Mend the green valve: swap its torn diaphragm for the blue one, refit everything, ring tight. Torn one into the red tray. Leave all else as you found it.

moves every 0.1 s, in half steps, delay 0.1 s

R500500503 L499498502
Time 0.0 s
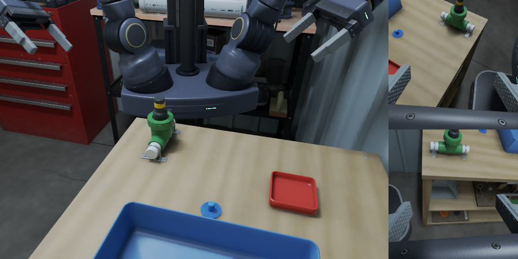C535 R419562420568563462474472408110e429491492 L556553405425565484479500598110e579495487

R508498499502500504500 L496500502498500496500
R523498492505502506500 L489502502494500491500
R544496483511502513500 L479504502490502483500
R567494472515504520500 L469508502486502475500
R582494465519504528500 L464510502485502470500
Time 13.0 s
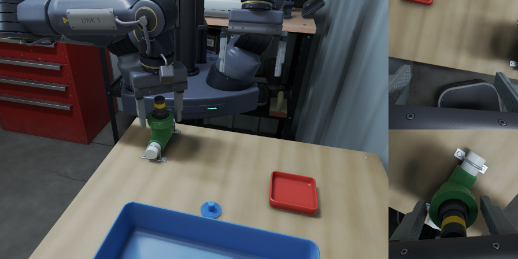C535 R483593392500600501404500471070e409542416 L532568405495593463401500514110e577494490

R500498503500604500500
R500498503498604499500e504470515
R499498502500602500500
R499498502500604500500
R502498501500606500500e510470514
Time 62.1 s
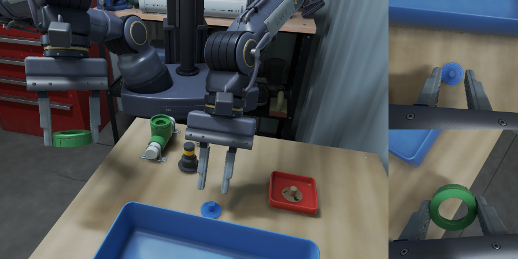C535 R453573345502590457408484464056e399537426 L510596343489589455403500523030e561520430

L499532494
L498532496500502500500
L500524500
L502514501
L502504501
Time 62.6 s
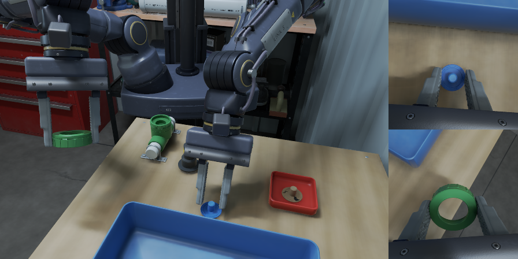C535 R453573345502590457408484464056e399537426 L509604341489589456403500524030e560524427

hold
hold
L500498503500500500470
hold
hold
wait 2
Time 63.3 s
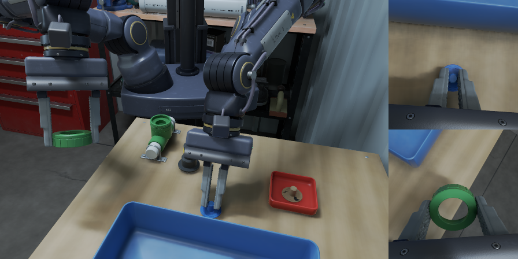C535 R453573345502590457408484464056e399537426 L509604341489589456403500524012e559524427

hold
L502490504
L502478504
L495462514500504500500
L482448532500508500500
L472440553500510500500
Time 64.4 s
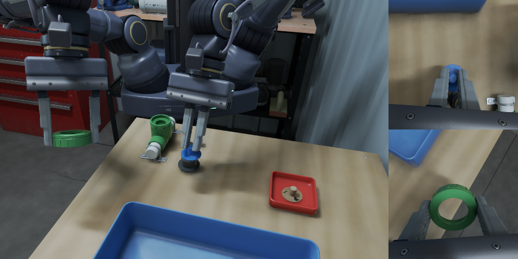C535 R453573345502590457408484464056e399537426 L498584361484589457407500536011e562510440

L451470593500514500500
L453480594500514500500
L457500585500512500500
L465524566500510500500
L480538542502508501500
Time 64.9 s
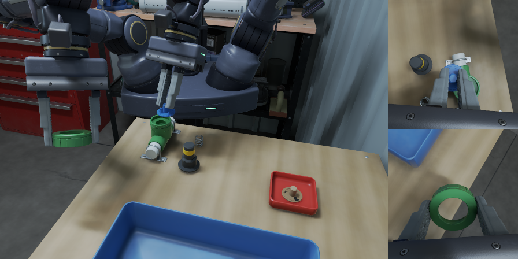C535 R453573345502590457408484464056e399537425 L485578386478589459412500548011e561502450

L493536520
L498524506500502500500
L500508503
hold
hold
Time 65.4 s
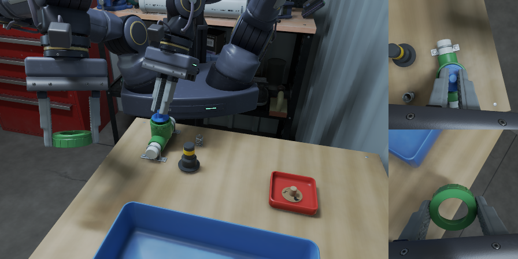C535 R453573345502590457408484464056e399537425 L482586391477589461414500551011e559502449

L502498501
hold
L502500501
L502504501
L502508501
L500514503
L500518503
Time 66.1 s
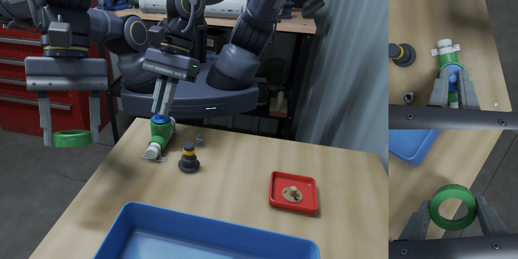C535 R453573345502590457408484464056e399537425 L482587391477589460414500551011e559502449

L503518502
hold
hold
L503508502503500500522
hold
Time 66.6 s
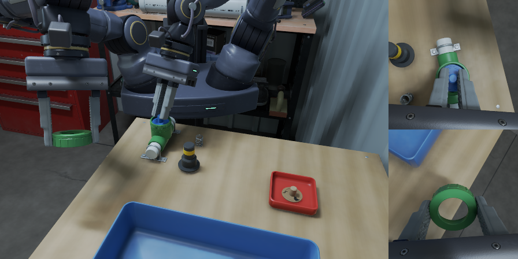C535 R453573345502590457408484464056e399537425 L482589391476588460414500551011e558503448

L503508502501500498500
hold
hold
L499500502
hold
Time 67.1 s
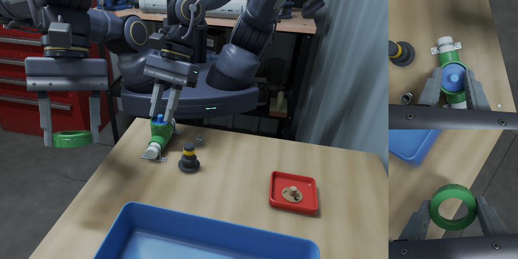C535 R453573345502590457408484464056e399537425 L482590391476589461414500552032e558503448

hold
L502498501
L502486501
L502470501
L513456502500496500500
L529462504503492500500
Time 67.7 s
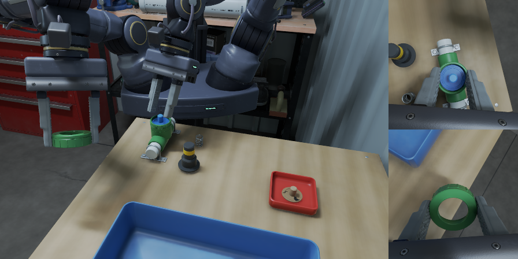C535 R453573345502590457408484464056e399537425 L483585391477589461414500550033e559502450

L555486502503488500500
L578514501504486498500
L581538504504484498500
L572548502504484498500
L549542503503488500500
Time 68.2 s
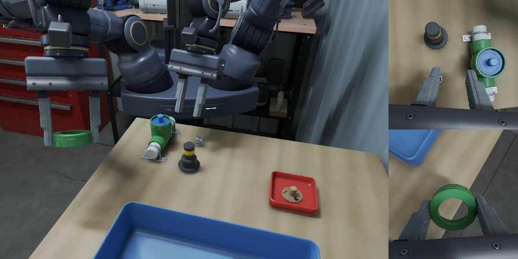C535 R453573345502590457408484464056e399537425 L499588391483590461408500540033e566500455

L529532504501492498500
L512516504
L502504501
hold
hold
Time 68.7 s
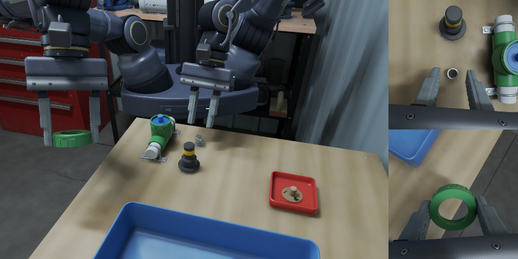C535 R453573345502590457408484464056e399537425 L505594391485591461406500535033e567500455

L500510500
L500522500
L498534499
L498540499
L501534498
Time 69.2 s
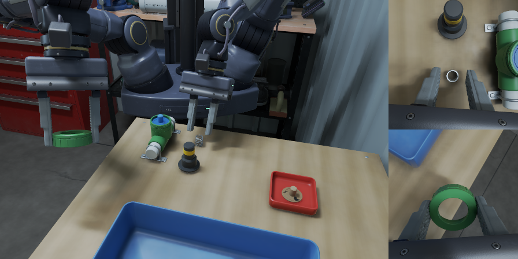C535 R453573345502590457408484464056e399537425 L504601391486591461407500535033e565502451

L502522501
L500510503
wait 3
L502498501500500500491
hold
hold
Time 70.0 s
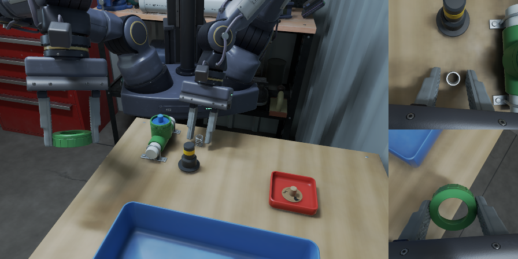C535 R453573345502590457408484464056e399537425 L504604390486591461407500535033e564503449

hold
L500500503500500500491
L500500503500500500492
L502498501500500500492
L502498501
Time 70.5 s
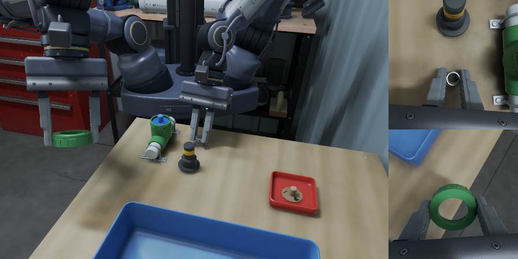C535 R453573345502590457408484464056e399537425 L504604390486591461407500535017e564503449

hold
L500498503500500500493
L500492503
L499480502499502502500
L494462501499506502500
L487444501500508500500
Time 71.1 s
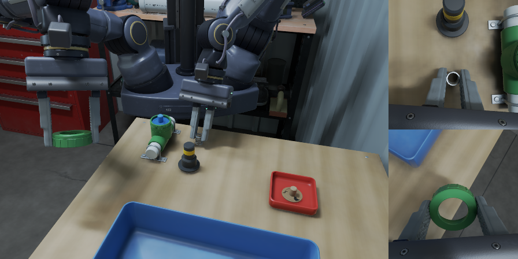C535 R453573345502590457408484464056e399537425 L504602391485591461407500536017e564503450

L473430503500510500500
L455420505500512500500
L440420504500512500500
L429432503500512500500
L432458503500512500500
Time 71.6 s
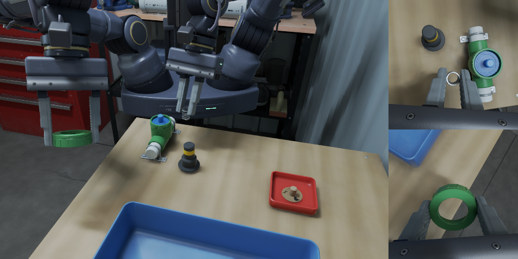C535 R453573345502590457408484464056e399537425 L494584391481591463411500545017e565501454

L446490503500510500500
L468516504
L486524502499502502500
L499520502
hold
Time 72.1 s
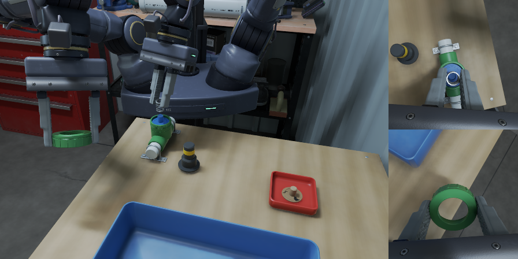C535 R453573345502590457408484464056e399537425 L482582391479591465414500551017e559503449

hold
hold
L503500502
L502502501
L502506501
L500510503
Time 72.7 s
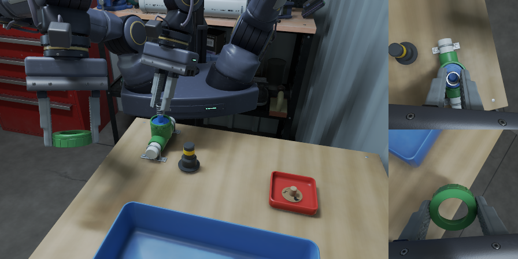C535 R453573345502590457408484464056e399537425 L482583391479591465414500551017e559503448

L500516503
L500518503
L502518501
L503514502
hold
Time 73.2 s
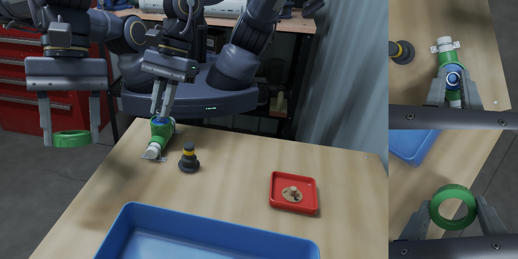C535 R453573345502590457408484464056e399537425 L482588391479591465414500551017e558504447

hold
L502502501
hold
L502502501500500500527
hold
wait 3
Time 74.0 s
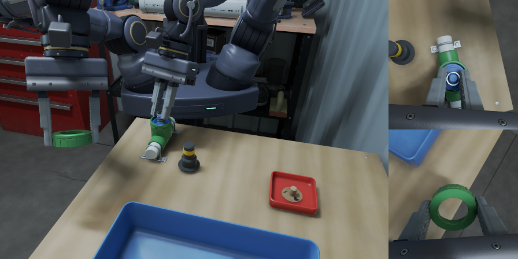C535 R453573345502590457408484464056e399537425 L482589391479591464414500551019e558504447

hold
L500496503
L500484503
L502470501500498500500
L513454492500494500500
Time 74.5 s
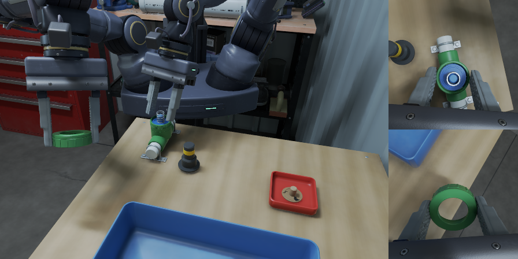C535 R453573345502590457408484464056e399537425 L482588391479591464414500551044e558504447

L522448479500490500500
L538468461500486500500
L552492444497484500500
L556514439497484500500
L553526442500486500500
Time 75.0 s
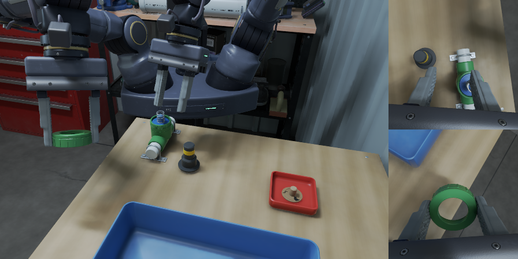C535 R453573345502590457408484464056e399537425 L490579382482591462409500542044e561503448

L539526459500490500500
L527518473497492500500
L513508489
hold
hold
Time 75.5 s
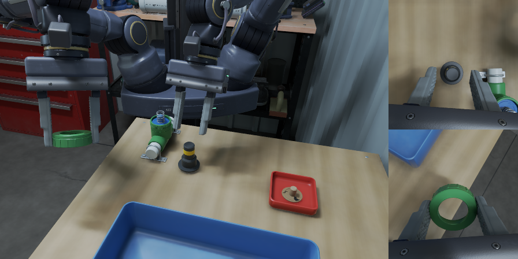C535 R453573345502590457408484464056e399537425 L499585372486590460406500534044e563506445

hold
L500512500
L501530498
L500546497
L500550497
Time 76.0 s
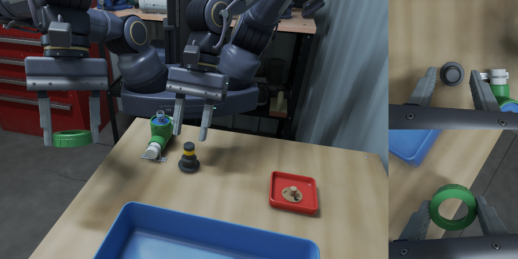C535 R453573345502590457408484464056e399537425 L499590371486590460406500534044e562507444

L500542500
L500530503
L500514503
hold
hold
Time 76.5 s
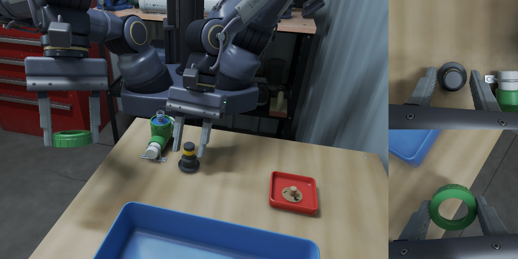C535 R453573345502590457408484464056e399537425 L499598371486590460406500534044e560509440

hold
L500498503500500500460
L500498503500500500460
L502498501500500500460
hold
L502500501500500500464
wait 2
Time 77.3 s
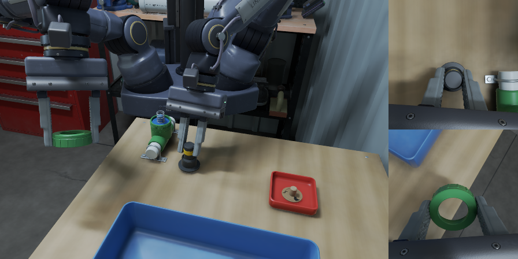C535 R453573345502590457408484464056e399537425 L499598371486591460406500534022e561509440

hold
L500492503
L500480503
L498464506500502500500
L492450511500506500500
L483434524500510500500
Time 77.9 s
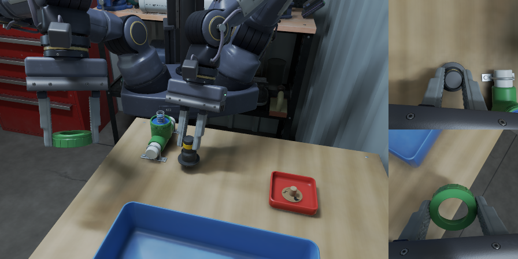C535 R453573345502590457408484464056e399537425 L498591372485591460407500536022e562508442

L473424537500512500500
L465420546500512500500
L460424550500512500500
L457432553500514500500
L459444554500512500500
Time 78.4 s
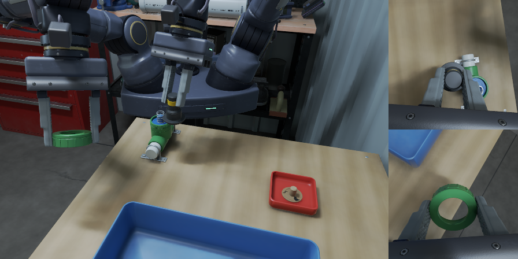C535 R453573345502590457408484464056e399537425 L488571384481591462412500547022e562502451

L466472544500508500500
L478504531502506501500
L488534516502504501500
L497550508499502502500
L500550503
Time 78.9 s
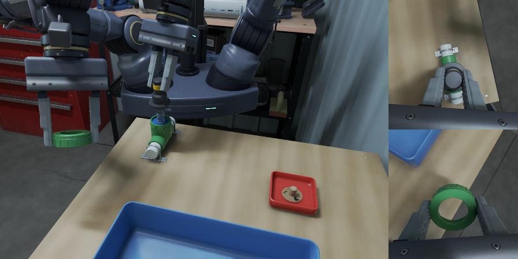C535 R453573345502590457408484464056e399537425 L482573391479591464414500551022e560501451

L503538502
L503520502
L502508501
hold
L500498503
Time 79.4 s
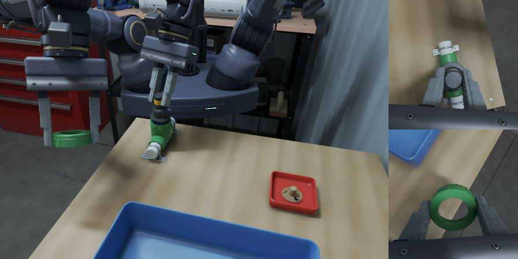C535 R453573345502590457408484464056e399537425 L482580391478591464414500551022e560502449

hold
L502500501505500496500
L502506501513500492500
L498508499513500492500
L498504496
L500500500496500502500
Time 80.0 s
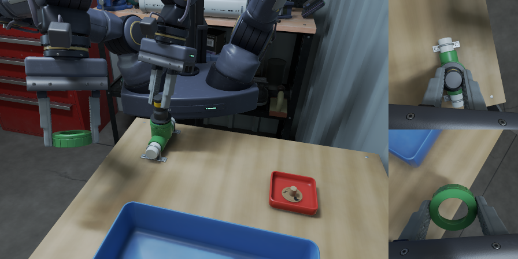C535 R453573345502590457408484464056e399537425 L482581390482594470414500551022e557504446

L504498505487500508500
L504500508487500508500
L505504506492500504500
hold
L503502502
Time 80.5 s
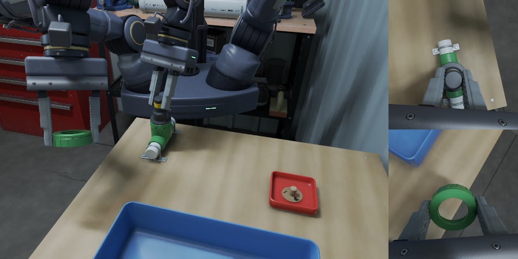C535 R453573345502590457408484464056e399537425 L482582391478591463414500551022e559502449

hold
hold
L500502503500500500524
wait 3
L502500501
hold
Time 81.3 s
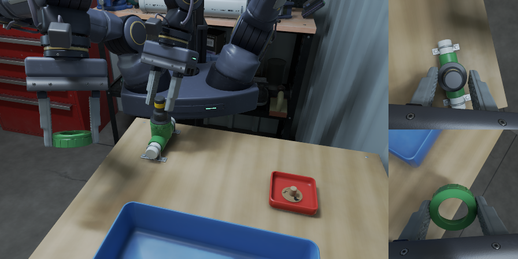C535 R453573345502590457408484464056e399537425 L482583391478590463414500551046e559502449

L503488502
L500472503
R507496510502500501500 L509452509500498500500
R515492523504496501500 L524438517503494500500
R529484545512492501500 L547438531503490500500
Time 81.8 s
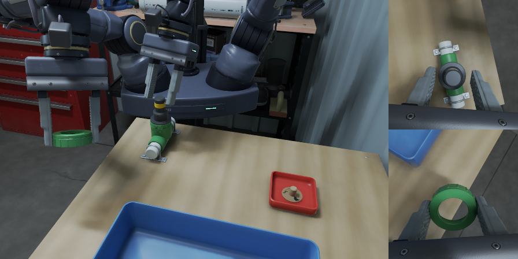C535 R453573346502590457408484464056e399536425 L483577391479591463414500551046e560501451

R544478569518490503500e515486496 L571456548504486498500
R556476584521488505500e522484493 L587476560504486498500
R561476593524486505500e526480494 L592490563504486498500
R562480596525486503500e530480492 L592502563504486498500
R560486595527486504500e531484488 L586508559504486498500
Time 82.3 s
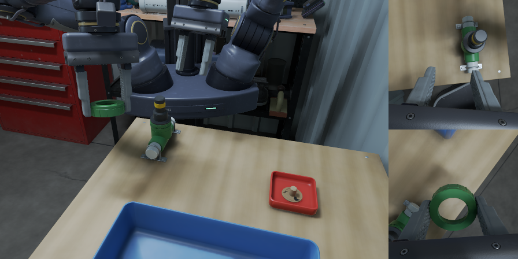C535 R465568364503596472413489453056e403532425 L502567404484592464408500540046e572495472

R560494595527486504500e530490485 L571510548503488500500
R560508595524486505500e530498482 L550510536501492498500
R549530579522486503500 L529506521
R530556554518490503500
R514574525512494501500 L502500501
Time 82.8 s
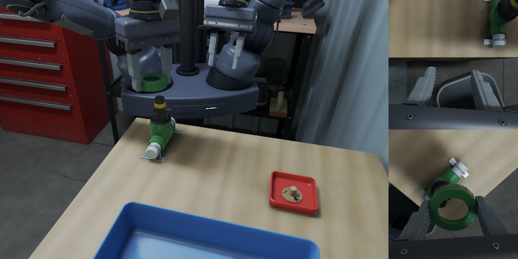C535 R481569389501600494420497440056e411530421 L518569415488592464405500532046e576493492

R505580511e491540481 L499500502
R502566504
R500546503500500500500
R499526502
hold
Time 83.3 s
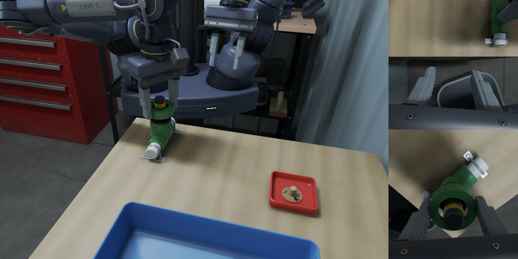C535 R483587392500600500422500438056e410538417 L518569415488593464405500532046e576493492

hold
hold
R500500503
R499504502500498500500
R499506502500484500500
R499504502500470500500
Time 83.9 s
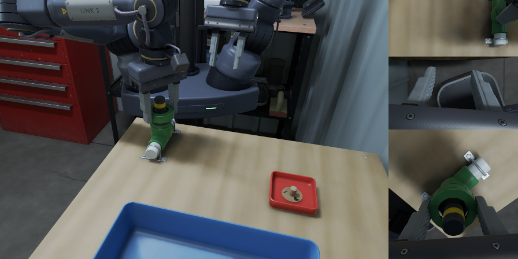C535 R483589392500600500422500437056e409538417 L518569415488593464405500532046e576493492

R500502503500464500500
R502502501500464500500e501518491
R502502501500464500500
R499502502500466500500
R499504502500478500500
